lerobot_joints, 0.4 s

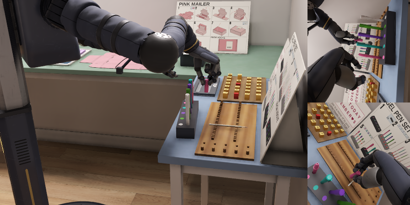R joints 58 67 -69 125 40 -79 76, 490 -290 161, 0 0 -100, 96 -28 0, 4, tips 14 38 124, 24 57 126, 6 58 125, -10 43 56, -22 42 51. L joints 43 29 -78 113 2 -29 4, 473 -92 129, 70 -31 -64, 7 93 -37, 9, tips 15 -30 124, 16 -64 125, 6 -44 74, -10 -41 66, -22 -39 59. Torso joints 735. Base. Camera -205 -1308 615, 40 83 -39, 89 -45 -5
{"right_j1.pos": 57.7, "right_j2.pos": 67.1, "right_j3.pos": -69.0, "right_j4.pos": 125.3, "right_j5.pos": 39.5, "right_j6.pos": -79.1, "right_j7.pos": 75.6, "right_grip.pos": 5, "right_thumb_x.pos": 14.5, "right_thumb_y.pos": 37.9, "right_thumb_z.pos": 124.4, "right_index_x.pos": 23.7, "right_index_y.pos": 56.8, "right_index_z.pos": 125.7, "right_middle_x.pos": 6.2, "right_middle_y.pos": 57.8, "right_middle_z.pos": 125.0, "right_ring_x.pos": -10.1, "right_ring_y.pos": 43.2, "right_ring_z.pos": 55.8, "right_little_x.pos": -22.0, "right_little_y.pos": 42.1, "right_little_z.pos": 50.8, "left_j1.pos": 43.4, "left_j2.pos": 29.2, "left_j3.pos": -78.5, "left_j4.pos": 113.3, "left_j5.pos": 2.5, "left_j6.pos": -29.4, "left_j7.pos": 3.7, "left_grip.pos": 10, "left_thumb_x.pos": 15.5, "left_thumb_y.pos": -29.6, "left_thumb_z.pos": 123.9, "left_index_x.pos": 15.7, "left_index_y.pos": -64.0, "left_index_z.pos": 125.4, "left_middle_x.pos": 6.2, "left_middle_y.pos": -43.5, "left_middle_z.pos": 73.9, "left_ring_x.pos": -9.7, "left_ring_y.pos": -40.7, "left_ring_z.pos": 65.9, "left_little_x.pos": -21.7, "left_little_y.pos": -39.4, "left_little_z.pos": 59.2, "t1.pos": 735.2, "forward.pos": 0.0, "left.pos": 0.0, "turn_left.pos": 0.0}

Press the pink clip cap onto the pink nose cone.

{"right_j1.pos": 63.9, "right_j2.pos": 53.0, "right_j3.pos": -71.2, "right_j4.pos": 125.3, "right_j5.pos": 39.5, "right_j6.pos": -92.3, "right_j7.pos": 80.8, "right_grip.pos": 0, "right_thumb_x.pos": 15.8, "right_thumb_y.pos": 48.8, "right_thumb_z.pos": 121.1, "right_index_x.pos": 22.1, "right_index_y.pos": 50.3, "right_index_z.pos": 123.6, "right_middle_x.pos": 6.4, "right_middle_y.pos": 52.9, "right_middle_z.pos": 123.2, "right_ring_x.pos": -10.2, "right_ring_y.pos": 43.4, "right_ring_z.pos": 55.5, "right_little_x.pos": -21.6, "right_little_y.pos": 42.1, "right_little_z.pos": 50.9, "left_j1.pos": 43.4, "left_j2.pos": 29.2, "left_j3.pos": -78.5, "left_j4.pos": 113.3, "left_j5.pos": 2.5, "left_j6.pos": -29.4, "left_j7.pos": 3.7, "left_grip.pos": 10, "left_thumb_x.pos": 15.5, "left_thumb_y.pos": -29.5, "left_thumb_z.pos": 123.9, "left_index_x.pos": 15.4, "left_index_y.pos": -63.0, "left_index_z.pos": 125.3, "left_middle_x.pos": 6.0, "left_middle_y.pos": -43.2, "left_middle_z.pos": 73.5, "left_ring_x.pos": -9.7, "left_ring_y.pos": -40.6, "left_ring_z.pos": 65.6, "left_little_x.pos": -21.3, "left_little_y.pos": -39.6, "left_little_z.pos": 58.4, "t1.pos": 735.0, "forward.pos": 0.0, "left.pos": 0.0, "turn_left.pos": 0.0}
